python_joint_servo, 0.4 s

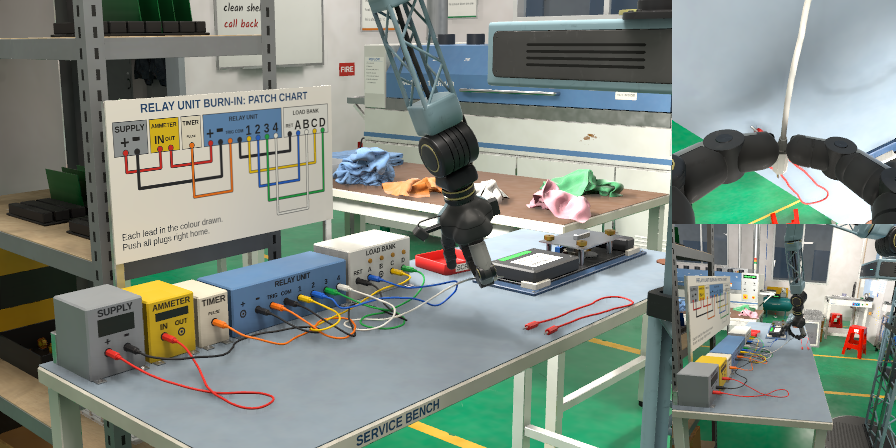R joints -15 72 -18 121 21 -11 17, 515 -127 109, 4 -36 -93, 87 -44 21, 4, tips 0 -16 158, 30 95 176, 0 12 161, -30 95 176. Torso joints 848. Base. Camera -629 1091 571, 78 -59 -21, -61 -79 -1
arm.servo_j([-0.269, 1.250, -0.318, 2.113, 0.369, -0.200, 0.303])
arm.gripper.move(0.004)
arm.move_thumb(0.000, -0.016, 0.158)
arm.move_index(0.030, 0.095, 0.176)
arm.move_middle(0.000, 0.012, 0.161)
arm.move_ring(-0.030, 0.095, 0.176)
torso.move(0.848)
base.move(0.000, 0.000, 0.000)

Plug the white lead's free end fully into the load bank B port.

arm.servo_j([-0.181, 1.217, -0.314, 2.071, 0.004, -0.299, 0.018])
arm.gripper.move(0.000)
arm.move_thumb(0.000, -0.004, 0.150)
arm.move_index(0.030, 0.096, 0.176)
arm.move_middle(0.000, -0.007, 0.149)
